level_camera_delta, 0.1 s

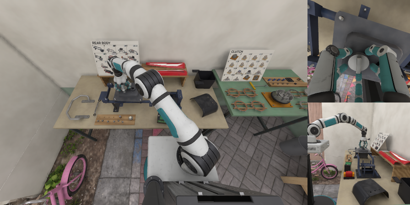R -262 686 598, 1 100 -2, 80 -2 -60, 65, tips 0 -40 147, 38 -13 146, 24 32 146, -24 33 146, -39 -12 147. Base. Head 0 57. Camera 906, 0 84 54, 100 0 0

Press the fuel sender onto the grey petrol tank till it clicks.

R500499500500500500499t500500500i500500500m500500500r500499500l500500500 B500500500
